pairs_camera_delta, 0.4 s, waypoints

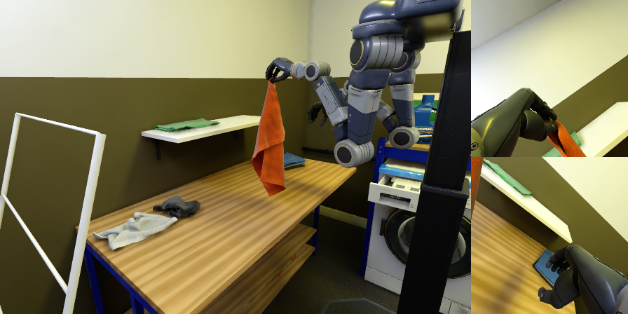R 409 -176 1261, -15 89 43, -69 -41 60, 42, tips 15 18 124, 21 75 125, 4 75 125, -12 76 121, -28 78 110. L 161 -336 1057, -47 33 82, 32 93 -19, 0, tips 14 -36 125, 21 -52 126, 4 -50 126, -13 -47 122, -28 -49 109. Base. Camera 1354, -3 -96 -28

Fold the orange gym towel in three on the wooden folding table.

R: position x=+0 y=+0 z=+0 grip=+1 thumb thumb_x=+0 thumb_y=+0 thumb_z=+0 index index_x=+0 index_y=+1 index_z=+0 middle middle_x=+0 middle_y=+0 middle_z=+0 ring ring_x=+0 ring_y=+0 ring_z=+0 little little_x=+0 little_y=+0 little_z=+0 | L: position x=+0 y=+0 z=+0 grip=-1 thumb thumb_x=+5 thumb_y=-32 thumb_z=-14 index index_x=-2 index_y=+21 index_z=-9 middle middle_x=+1 middle_y=+9 middle_z=-5 little little_x=+0 little_y=+0 little_z=+0
